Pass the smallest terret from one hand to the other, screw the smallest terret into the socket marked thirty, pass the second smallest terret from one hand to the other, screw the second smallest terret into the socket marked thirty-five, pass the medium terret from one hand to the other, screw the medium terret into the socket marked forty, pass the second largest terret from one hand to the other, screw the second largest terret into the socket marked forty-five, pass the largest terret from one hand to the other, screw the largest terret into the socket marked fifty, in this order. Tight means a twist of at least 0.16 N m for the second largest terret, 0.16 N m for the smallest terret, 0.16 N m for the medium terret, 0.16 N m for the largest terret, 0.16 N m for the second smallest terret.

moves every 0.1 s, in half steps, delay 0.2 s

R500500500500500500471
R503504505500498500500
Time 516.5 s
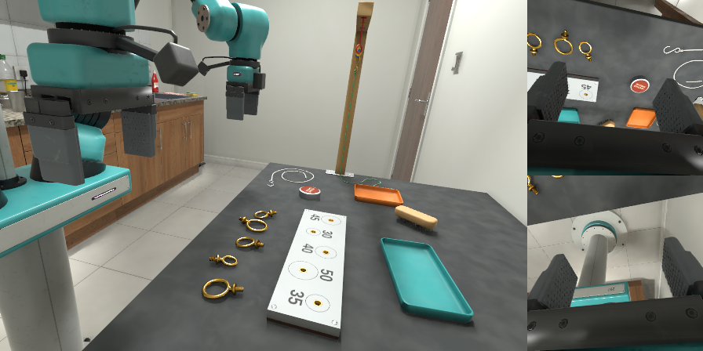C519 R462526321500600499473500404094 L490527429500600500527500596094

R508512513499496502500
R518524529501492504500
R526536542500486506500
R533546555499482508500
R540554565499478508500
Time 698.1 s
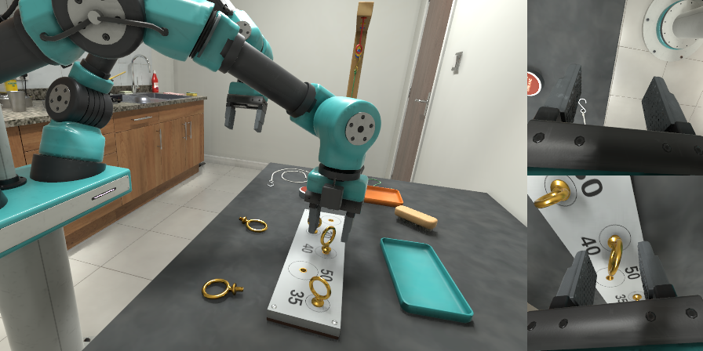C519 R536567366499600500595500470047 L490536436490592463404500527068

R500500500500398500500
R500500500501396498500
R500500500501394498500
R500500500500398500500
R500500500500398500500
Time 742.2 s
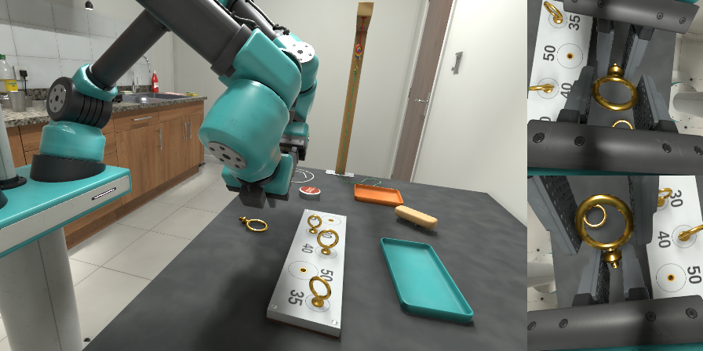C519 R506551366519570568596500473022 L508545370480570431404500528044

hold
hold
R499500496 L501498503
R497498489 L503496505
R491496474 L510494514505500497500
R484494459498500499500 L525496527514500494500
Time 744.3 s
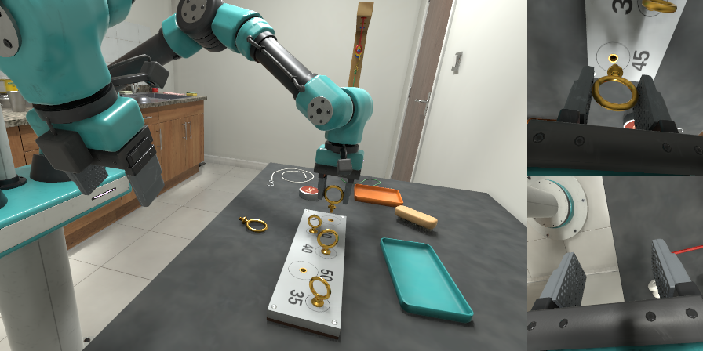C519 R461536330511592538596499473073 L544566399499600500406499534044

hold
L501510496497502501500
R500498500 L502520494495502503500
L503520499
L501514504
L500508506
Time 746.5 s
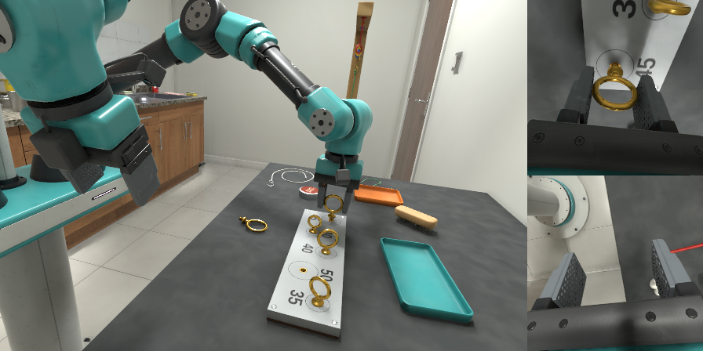C519 R460536330511592537596500473073 L545571399498600498409499541044

L501504496500598500500
L499504496500600500500
L499504496500600500500
L499504496500598500500
L499504496500598500500
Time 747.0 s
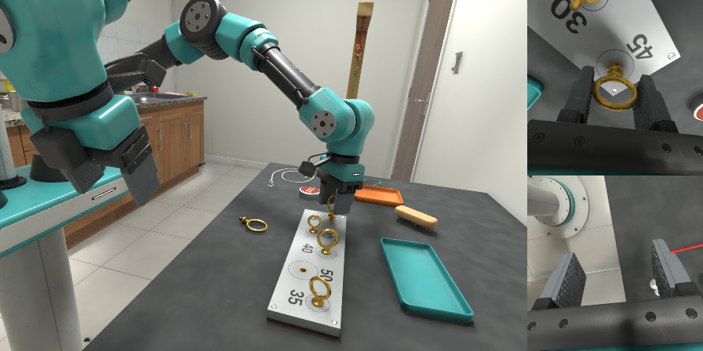C519 R460536330510592537596500473073 L545571399498600500468499595044

L499504496500598500500
L497504497500600500500
L497504497500600500500
L497504497500600500500
L497504497500598500500
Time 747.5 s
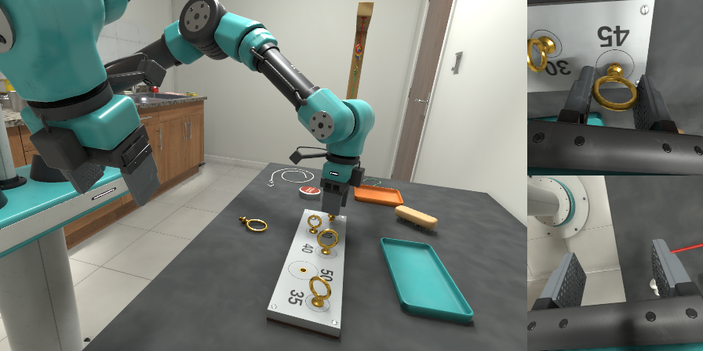C519 R460536330510592537596500473073 L545571398499600502557499582044

L497504497500598500500
L497502497500600500500
L496500499500600500500
L496496499500594500500
L496494499501578498500
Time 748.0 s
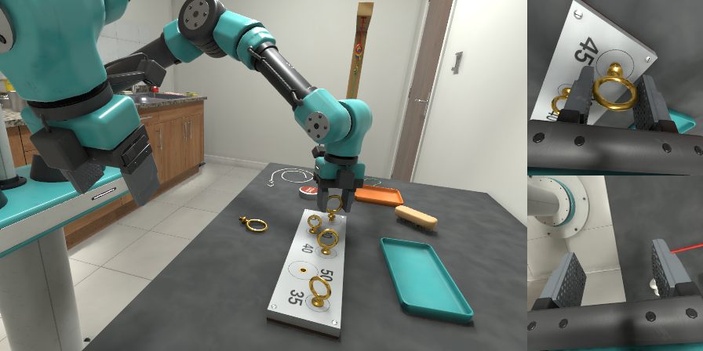C519 R460536330510592537596500473073 L545571398501600502600499502044

L498494499501560498500
L498494499500534500500
L499494497500512500500
hold
hold
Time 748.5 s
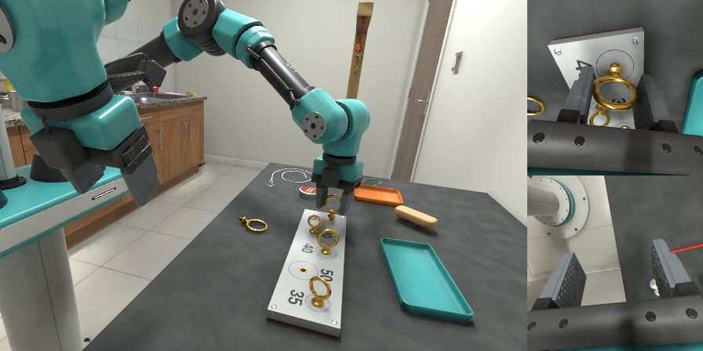C519 R460536330510592537596500473073 L545571398502600501582499443044

L499494497500500500511
hold
hold
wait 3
L500502500500488500500
L500502500498464499500
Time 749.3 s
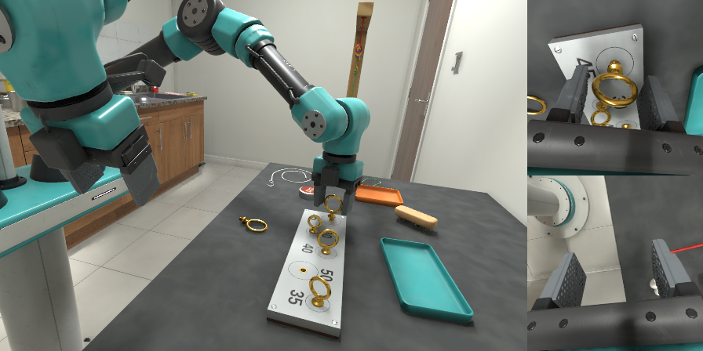C519 R460536329511592537596500473073 L544570398502600501581499442055

L502500501498440499500
L502498501498418499500
L502496501498406499500
L502494501498406499500
L502494501498404499500
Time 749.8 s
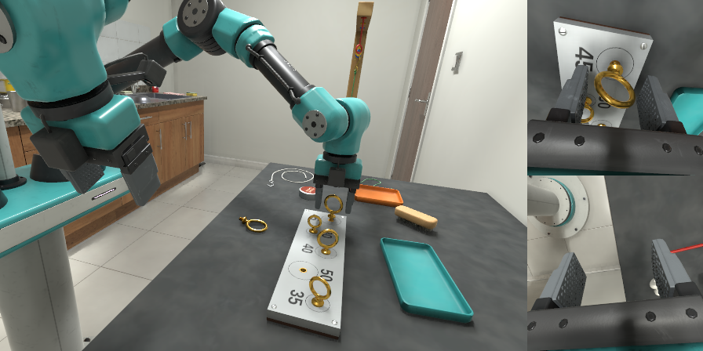C519 R460536330510592537596500473073 L545570398502600501598498482055

L499494502498404499500
L499494502497406501500
L500496500497404501500
L500496500498404499500
L499494502498404499500
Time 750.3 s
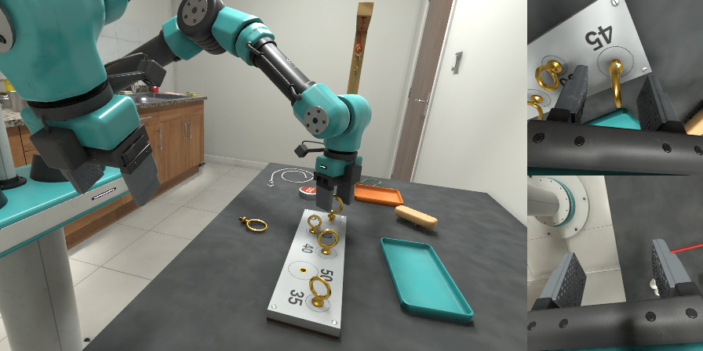C519 R460536330511592537596500473073 L545568398501600501575499567055

L499494502498404499500
L500496500498404499500
L498496499498404499500
L500494500497404501500
L500496500499404502500
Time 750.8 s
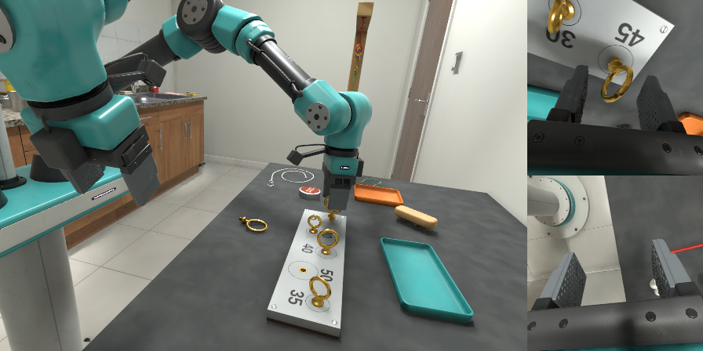C519 R460536330511592537596500473073 L545567398501600500492500600055

L500500500500404500500
L500500500500406500500
L500500500498404499500
L500500500498404499500
L500500500499406502500
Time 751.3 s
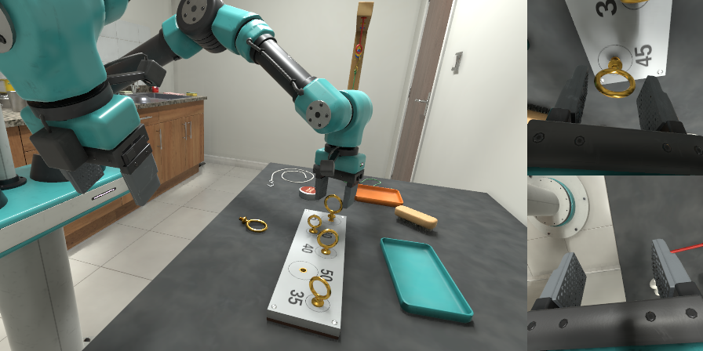C519 R460536330511592537596500473073 L545566398500600500416500554055

L500500500499406502500
L500500500500404500500
L500500500500422500460
L500500500500456500460
L500500500500482500460
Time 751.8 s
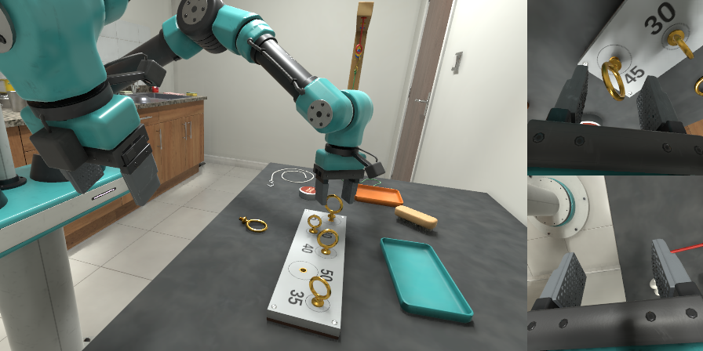C519 R460536330511592537596500473073 L545566398500600500406500466055

L500500500500494500460
L500500500500500500463
hold
hold
hold
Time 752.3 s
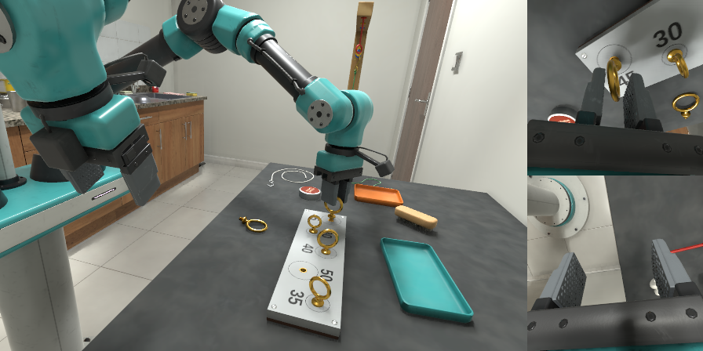C519 R460536330510592537596500473073 L545566398500600500416500446019

hold
L498500499500544500500
L498500499500588500500
L498500499500604500500
L498500499500604500500
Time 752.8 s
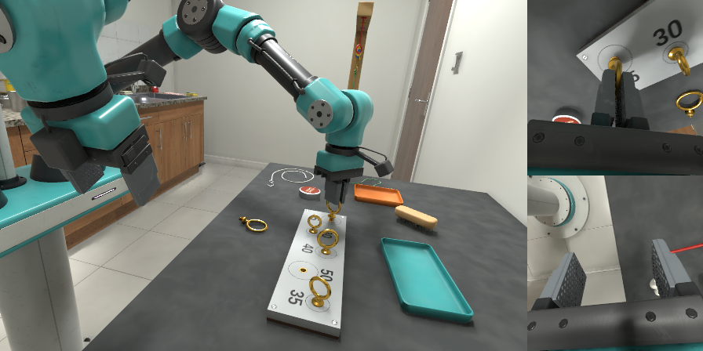C519 R460536330510592537596500473073 L545566398500600500409500458006

L500500500500602500500
L500500500500602500500
L500500500500604500500
L500500500500604500500
L500500500500602500500
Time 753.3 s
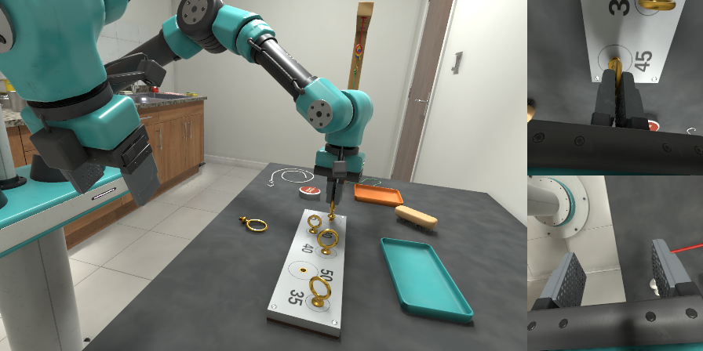C519 R460536330510592537596500473073 L545566398500600500414500551006

L500500500500604500500
L500500500500604500500
L501500498500602500500
L501500498500602500500
L501500498500604500500
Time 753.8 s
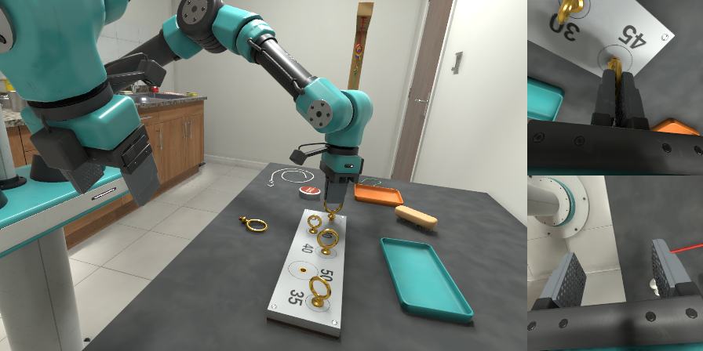C519 R460536330510592537596500473073 L545566399500600500496500600006

L501500498500604500500
L501500498500604500500
L501500498500602500500
L501500498498604499500
L499500497498602499500
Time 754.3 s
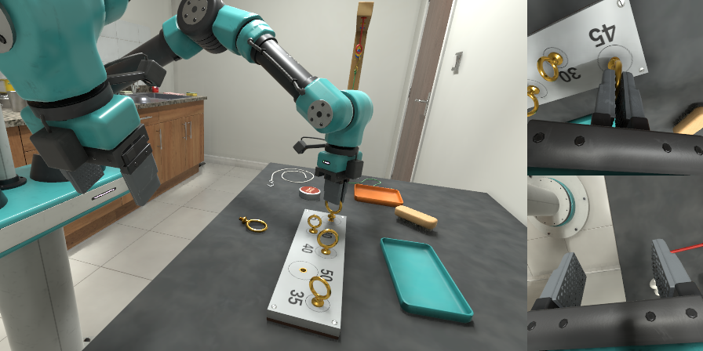C519 R460536330510592537596500473073 L545567399500600500581501559006

L499498496500602500500
L499498496500604500500
L499498497498604499500
L499498497498602499500
L499498497500604500500
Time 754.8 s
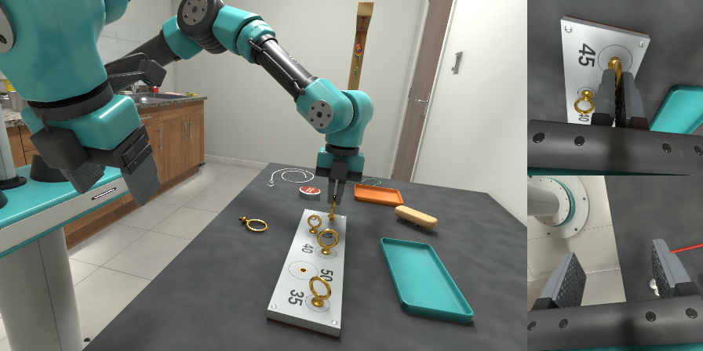C519 R460536330510592537596500473073 L545567399500600500594500465006

L497498497500604500500
L497498497500602500500
L497498497500602500500
L497498497500604500500
L496498499500600500522
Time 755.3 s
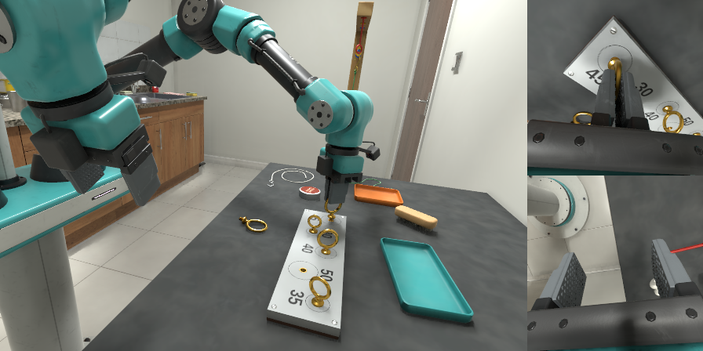C519 R460536330510592537596500473073 L545567399500600500524500403006

L496498499500576500500
L498498499500540500500
L500500500500514500500
hold
hold
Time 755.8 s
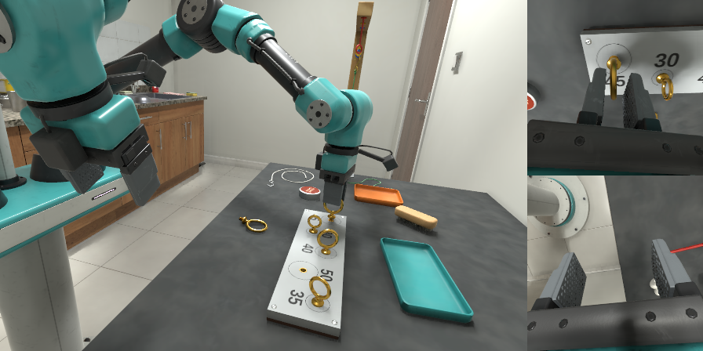C519 R460536330511592537596500473073 L545566398500600500451500413026

L500500500500454500523
L500500500500410500500
L500500500500398500500
L500500500500396500500
L500500500500396500500
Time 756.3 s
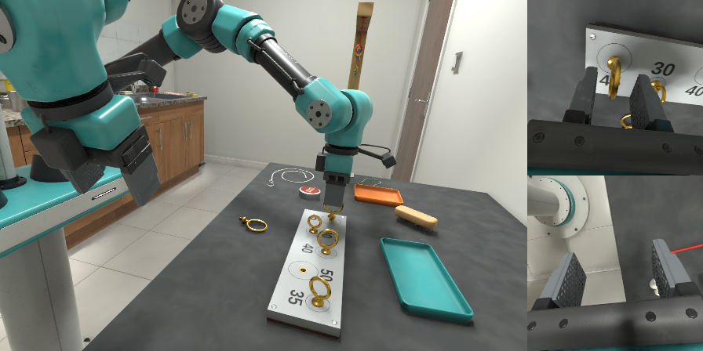C519 R460536330510592537596500473073 L545566398500600500481500402042

L500500500500398500500
L500500500500396500500
L500500500500394500500
L500500500500394500500
L500500500500396500500
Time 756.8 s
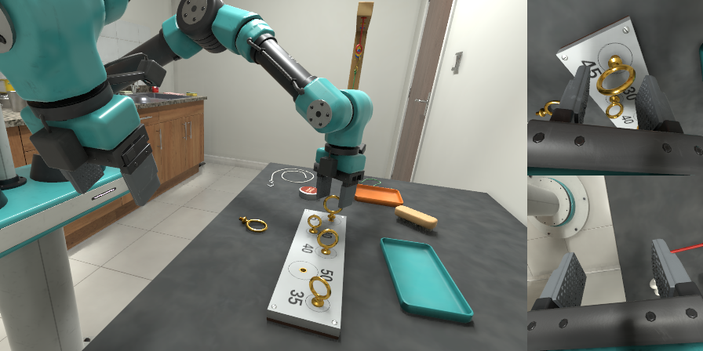C519 R460536330510592537596500473073 L545566398500600500571500430051

L500500500498396499500
L500500500498396499500
L500500500499398502500
L500500500499396502500
L500500500500396500500
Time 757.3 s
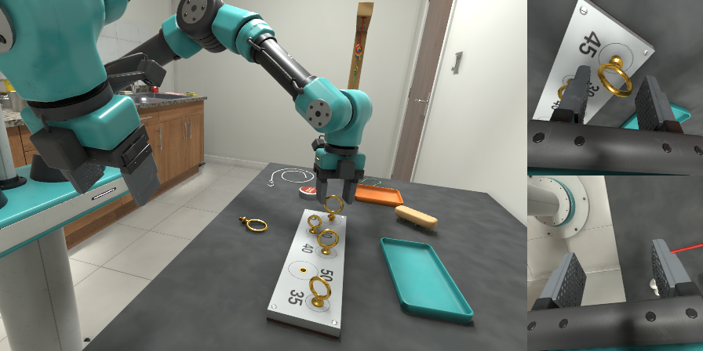C519 R460536330511592537596500473073 L545566398500600499598500522051

L500500500500394500500
L500500500500394500500
L500500500500396500500
L500500500500398500500
L500500500499396502500
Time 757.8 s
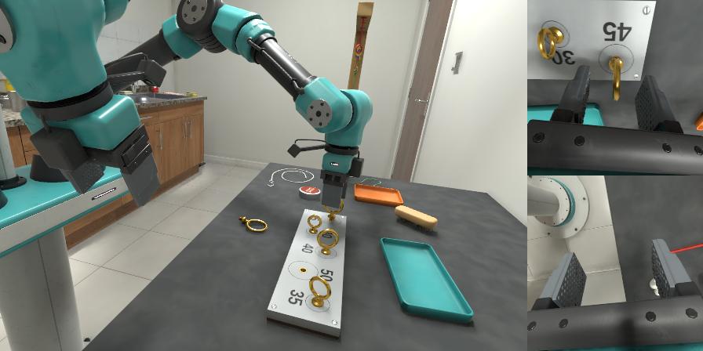C519 R460536330510592537596500473073 L545566398500600499534501594051

L500500500499396502500
L500502500500398500500
L500500500500396500500
L500500500500394500500
L500500500500396500500
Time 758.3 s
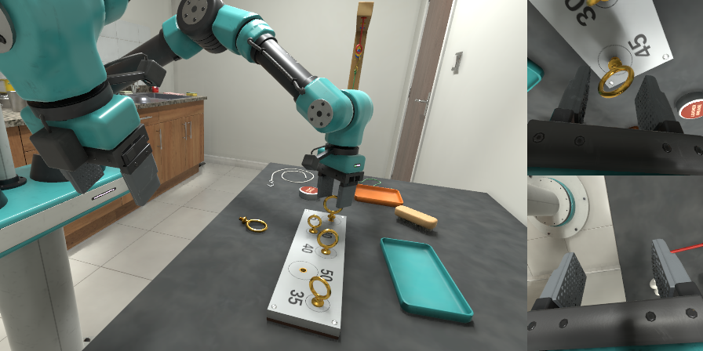C519 R460536330510592537596500473073 L545566398500600499440500580051

L500500500500396500500
L500500500500398500500
L500500500500398500500
L500500500500394500460
L500500500500422500460
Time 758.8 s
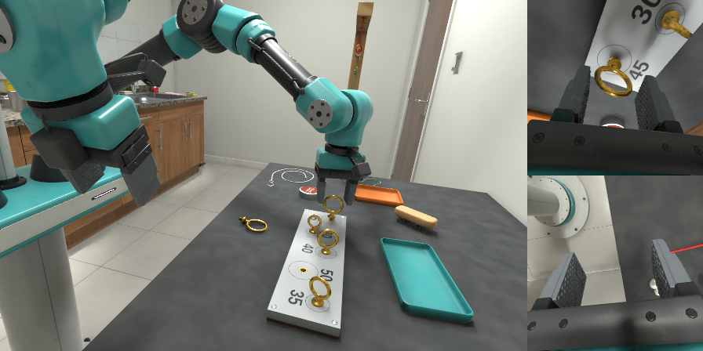C519 R460536330511592537596500473073 L545566398500600499400500494051

L500502500500460500460
L500502500500486500460
hold
hold
hold
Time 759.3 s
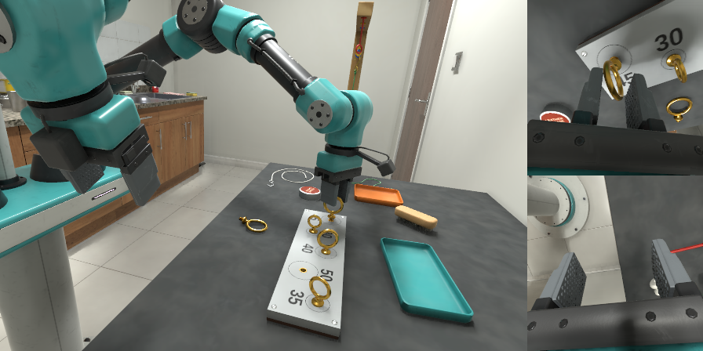C519 R460536330510592537596500473073 L545567399500600499421500439024

hold
hold
L498500499500544500500
L498500499500588500500
L498500499500606500500
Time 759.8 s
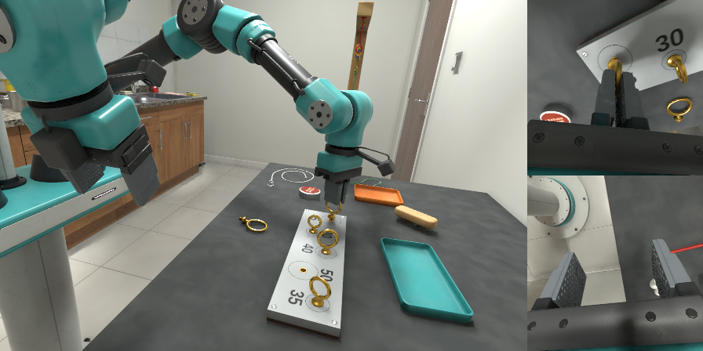C519 R460536330510592537596500473073 L545567399500600499421500439006

L498500499500606500500
L498500499500608500500
L500500500500606500500
L500500500500606500500
L500500500500604500500
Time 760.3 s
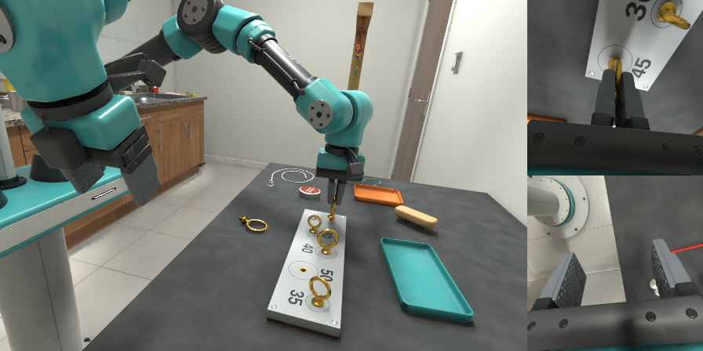C519 R460536330510592537596500473073 L545567399500600499403500526006

L500500500500606500500
L500500500500604500500
L501500498500604500500
L501500498500606500500
L501500498501606498500
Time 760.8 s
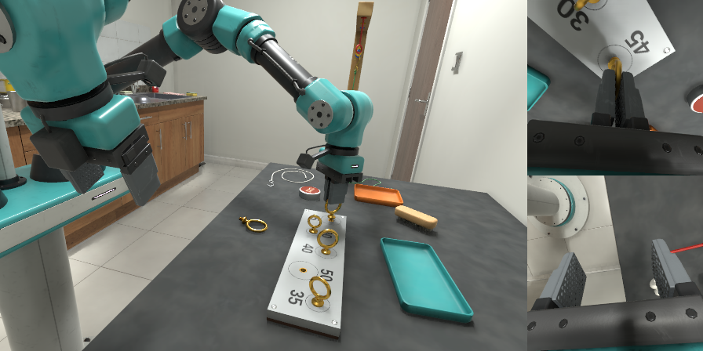C519 R460536330510592537596500473073 L545567399499600500470500595006

L501500498498604499500
L501500498498604499500
L501500498499604497500
L501500498498604499500
L499500497498602499500
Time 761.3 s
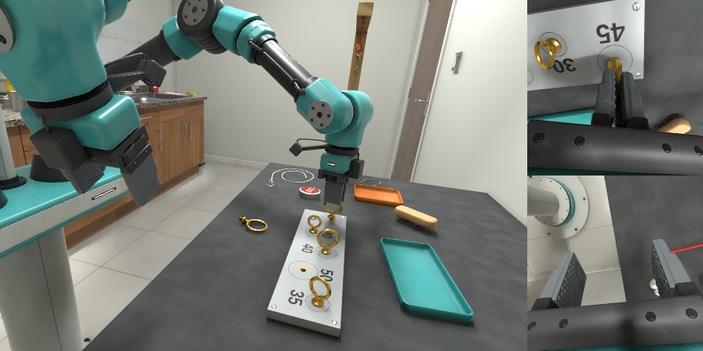C519 R460536330510592537596500473073 L545567399499600500564501576006

L499500497498604499500
L499500497498604499500
L499500497498606499500
L499500497498604499500
L499500497500604500500
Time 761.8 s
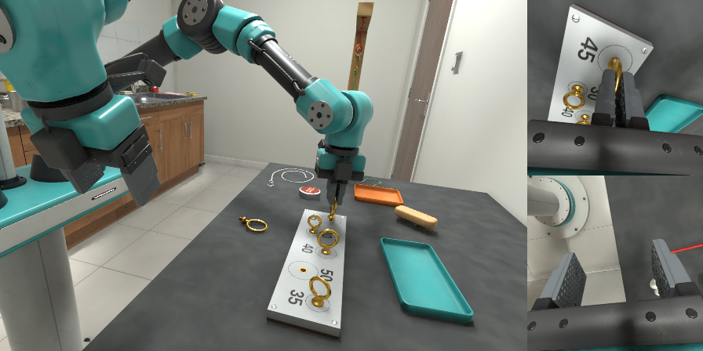C519 R460536330510592537596500473073 L545567399500600500599500488006

L499500497500604500500
L499500497500604500500
L499498497500606500500
L499498497500606500500
L499498497500604500500
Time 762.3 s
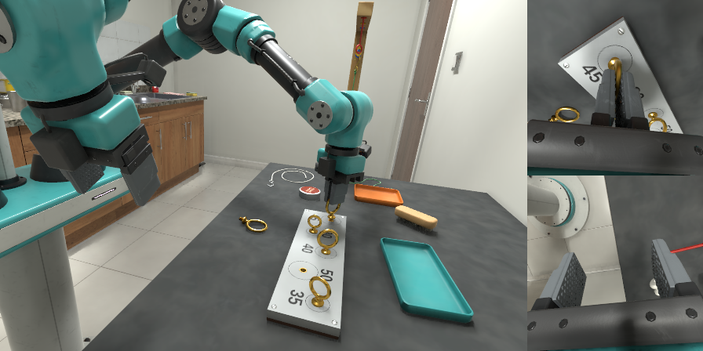C519 R460536330510592537596500473073 L545567399500600500544500410006

L498498499500602500522
L498498499500580500500
L498498499500542500500
L500500500500512500500
hold
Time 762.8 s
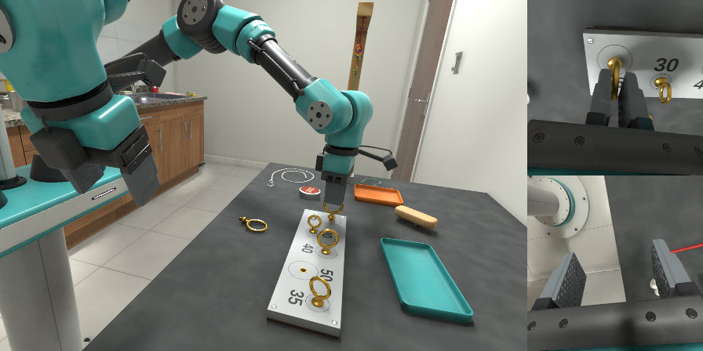C519 R460536330511592537596500473073 L545567398500600500454500411017

hold
L500500500500456500523
L500500500500412500500
L500500500500396500500
L500500500500398500500
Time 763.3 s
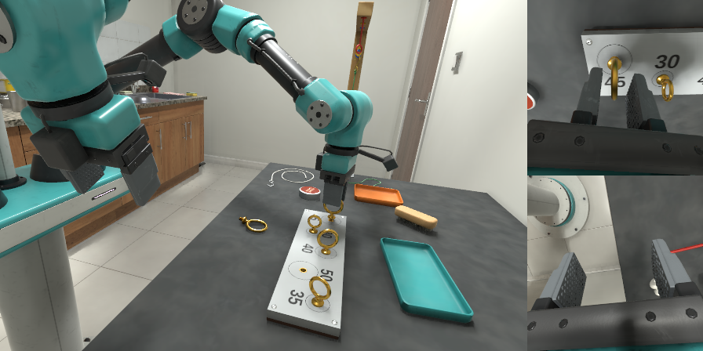C519 R460536330510592537596500473073 L545567399500600500461500408033

L500500500500398500500
L500500500500396500500
L500500500500394500500
L500500500500396500500
L500500500500394500500
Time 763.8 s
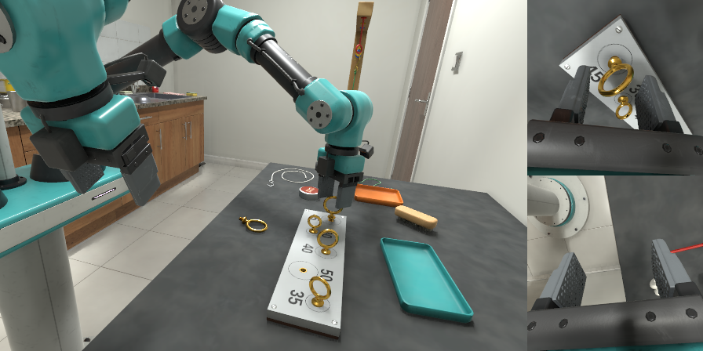C519 R460536330511592537596500473073 L545567399500600500556500417051

L500500500498394499500
L500500500498396499500
L500500500499396502500
L500502500499396502500
L500502500500396500500
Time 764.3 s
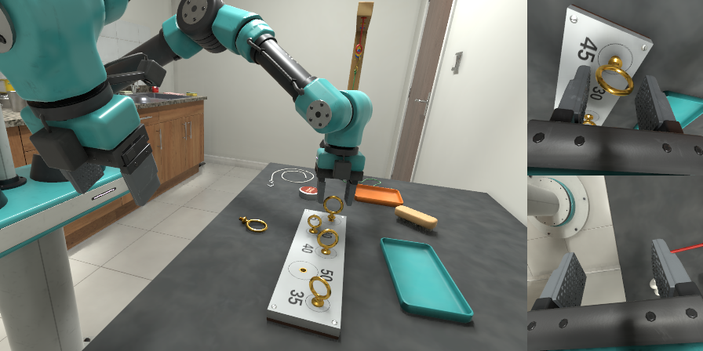C519 R460536330511592537596500473073 L545567399500600499600500503051

L500500500500396500500
L500498500500396500500
L500500500500394500500
L500500500500394500500
L500500500499398502500
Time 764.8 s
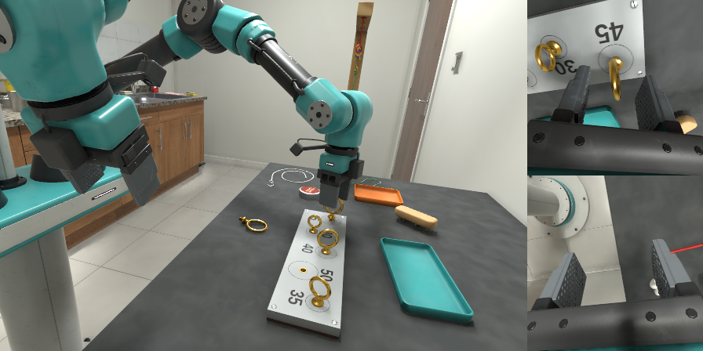C519 R460536330510592537596500473073 L545567399500600499553500585051

L500500500500398500500
L500500500500396500500
L500500500500396500500
L500500500500394500500
L500500500500396500500
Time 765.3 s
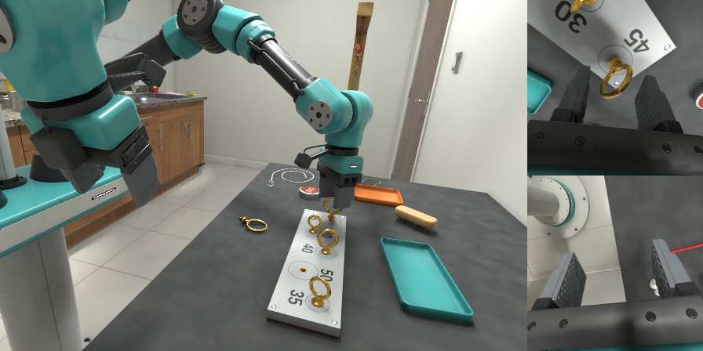C519 R460536330511592537596500473073 L545567398500600500457500590051

L500500500500398500500
L500500500500396500500
L500500500500396500500
L500500500500396500500
L500500500500396500460
